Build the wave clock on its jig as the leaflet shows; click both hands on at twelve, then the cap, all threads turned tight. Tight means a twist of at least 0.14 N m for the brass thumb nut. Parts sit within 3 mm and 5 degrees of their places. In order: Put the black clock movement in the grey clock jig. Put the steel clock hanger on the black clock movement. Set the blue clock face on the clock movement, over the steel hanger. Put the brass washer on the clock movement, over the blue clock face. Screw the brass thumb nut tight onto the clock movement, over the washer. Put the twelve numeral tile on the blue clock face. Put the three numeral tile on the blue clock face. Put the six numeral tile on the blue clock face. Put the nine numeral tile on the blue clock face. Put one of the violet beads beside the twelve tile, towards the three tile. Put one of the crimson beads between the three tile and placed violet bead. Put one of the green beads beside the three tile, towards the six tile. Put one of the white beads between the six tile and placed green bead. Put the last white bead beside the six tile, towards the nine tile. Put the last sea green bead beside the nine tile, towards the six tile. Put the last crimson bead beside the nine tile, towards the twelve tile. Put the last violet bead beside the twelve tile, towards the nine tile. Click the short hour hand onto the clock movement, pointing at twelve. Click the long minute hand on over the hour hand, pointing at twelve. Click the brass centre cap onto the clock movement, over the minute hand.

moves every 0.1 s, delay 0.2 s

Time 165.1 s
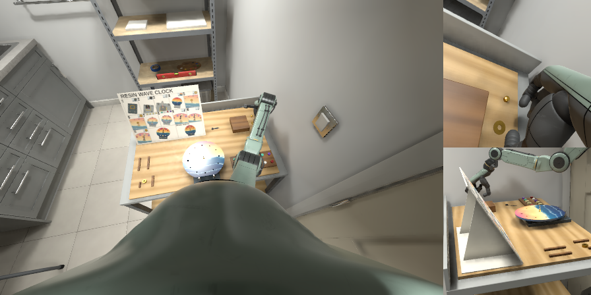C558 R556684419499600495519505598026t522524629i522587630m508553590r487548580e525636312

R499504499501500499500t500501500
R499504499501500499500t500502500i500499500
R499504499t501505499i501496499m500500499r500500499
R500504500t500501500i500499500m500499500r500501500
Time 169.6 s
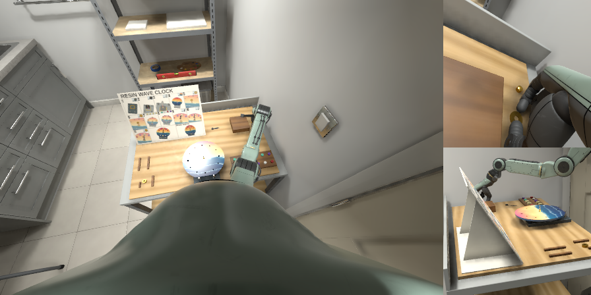C558 R555697418500600500522499598007t522537628i524575630m508552580r487549571e523641307

R500480500t500501500i500498500r500501499
R499470500m500501502r500501501
R494464495500498500500m500500503r500500503
R485465486499495500500t500502499m500500504r500499503
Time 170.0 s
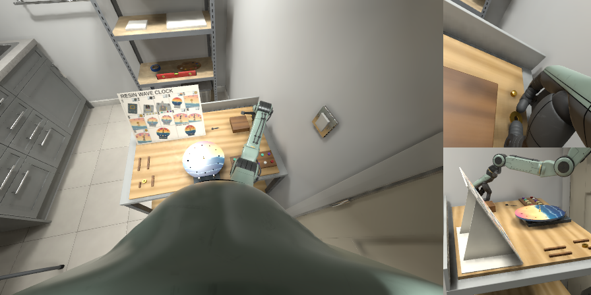C558 R555690418500600501522499598007t522537628i524574630m508553577r487550569e523641307

R475475477499492500500i500498499
R466489469500489500500t500503499i500497499m500500501
R461499465499488500500m500500499r500501499
R460501464499487501500i501496499m500500498r500501498
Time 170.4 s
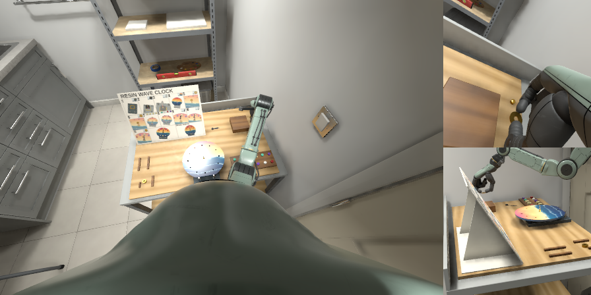C558 R547676411501600501513499599007t522537628i524574630m508553581r487550572e521644304

R461502464499487501500t501504498i501496498m500501497r500501497
R461502464499487501500m500501497
R461501464499487501500t500505498m500501497r500501498
R460501464499487500500i501496498
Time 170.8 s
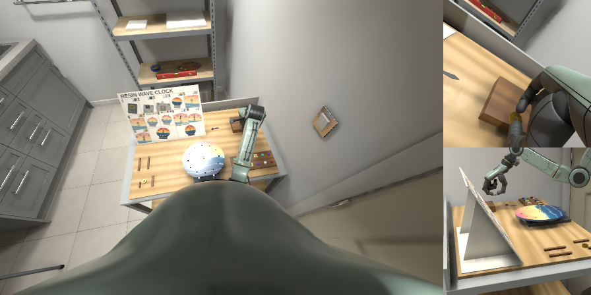C558 R529677395501600501494499600007t523537629i524574630m508554579r487551570e514654290

R460501464498487500500
R461501464498487501500
R461501464499488501500
R461502464499488501500
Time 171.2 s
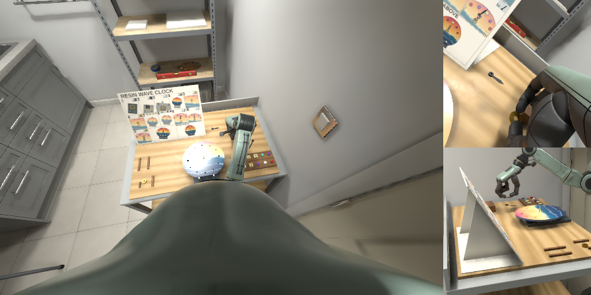C558 R512677379501600501475499597007t522537628i524574630m508554576r487552568e508660278

R461501464499487501500
R460501464499487501500
R461501465499487501500
R462501466499487501500
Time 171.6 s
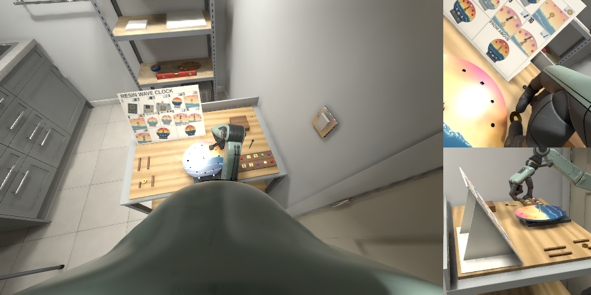C558 R495677363501600501457499590007t522537628i524574630m508554576r487552568e503664266

R467501470499489501500
R474501476499492501500
R483501485499494501500
R493501494
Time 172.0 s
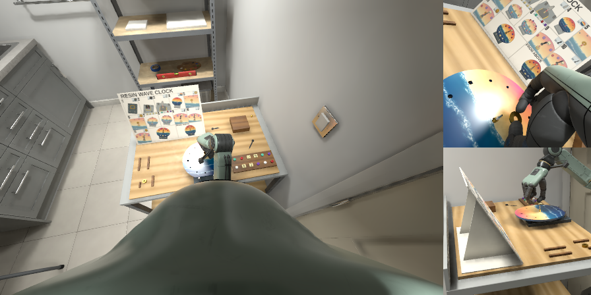C558 R479677349501600501442500582007t522537628i524574630m508554576r487552568e500666255

hold
hold
hold
R500504501
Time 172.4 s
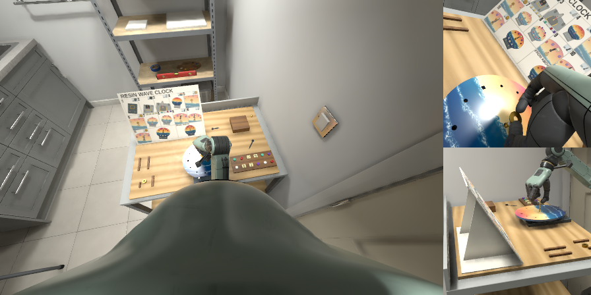C558 R476677346500600500439500579007t522537628i524574630m508554576r487552568e500666252

R500509501
R501510501
R501510500
R500509500
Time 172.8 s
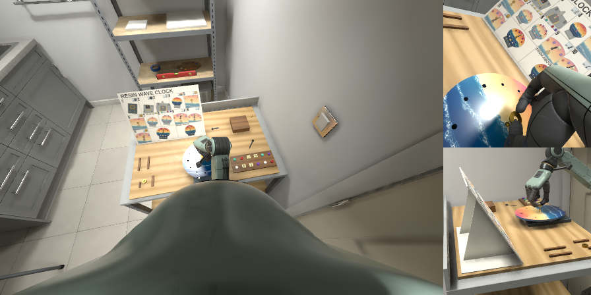C558 R477680346500600500439500580007t522537628i524574630m508554576r487552568e500666252

R500509500
R500509500
R500509500
R499506500t501503499i500497499
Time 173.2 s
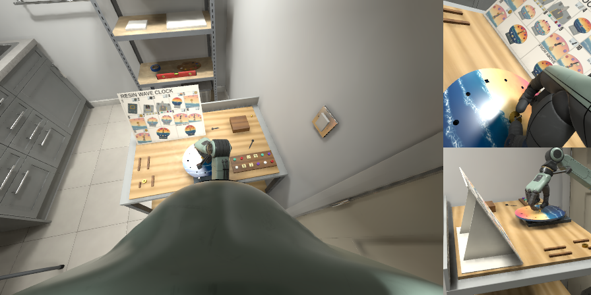C558 R477684347500600500439500580007t522537628i525574630m508554576r487552568e500666250

Rm500499501r500499501
R500500500m500499502
hold
hold
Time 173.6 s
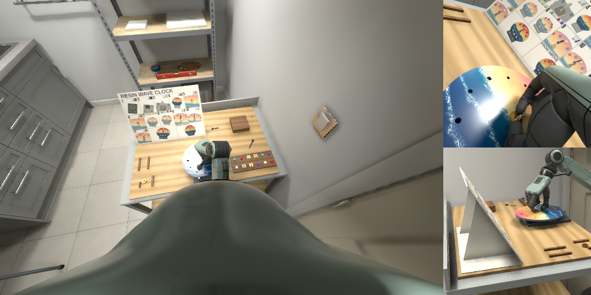C558 R477686347500600500439500580006t522538629i524573630m508554577r487551569e500666248

hold
hold
R500500499
hold
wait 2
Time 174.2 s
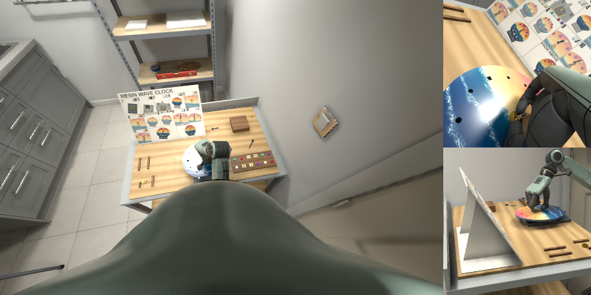C558 R477686346500600500439500580006t522538629i524573630m508553578r487551569e500666248

Rt500502499i500499499r500500501
Rt499500500i500499500r500500499
Rt500499500i500501500r500500499
Rr500500499
Rt501498500i500502500
Ri500502500r500500501
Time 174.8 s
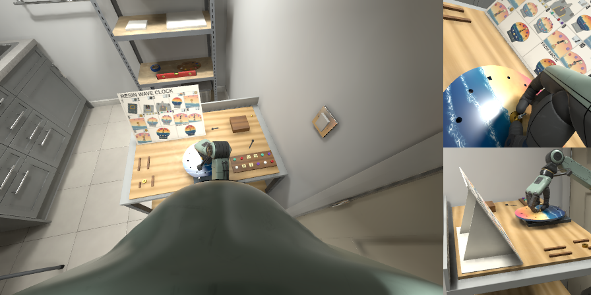C558 R477686346500600500439500580007t522537629i524573630m508553578r487551568e500666248

Rt500495501i499506500m500499504r500499504
Rt500493501i499508500m500500507r500499506
Rm500500507r500499507
Rt500496500m500500507r500499506
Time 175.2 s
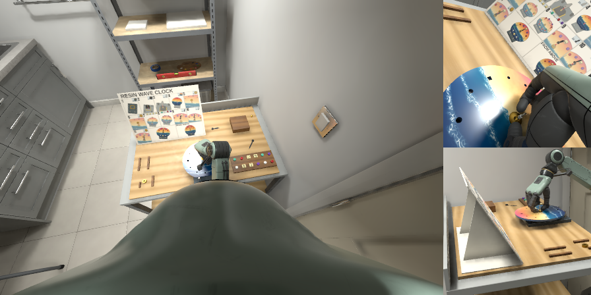C558 R477686346500600500439500580012t522534629i524577630m508552580r487550571e500666248

Rr500499505
Rt500499499m500500503
hold
Rt500501500m500500501r500500501
